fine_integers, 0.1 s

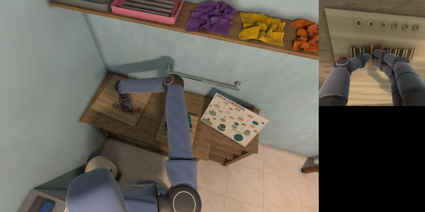R 835 63 63, 3 6 -100, 49 87 7, 6, tips 0 -15 176, 15 13 178, -15 14 178. Base. Camera 108 -148 1371, 48 -5 -88, -11 -99 0
83491,6345,6309,7994,30178,1014,622,0,-1513,17645,1517,1346,17793,-1517,1371,17795,0,0,0

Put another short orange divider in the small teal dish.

83524,6360,5976,7976,30102,1049,682,0,-1541,17656,1517,1378,17786,-1517,1417,17781,-1,-3,2
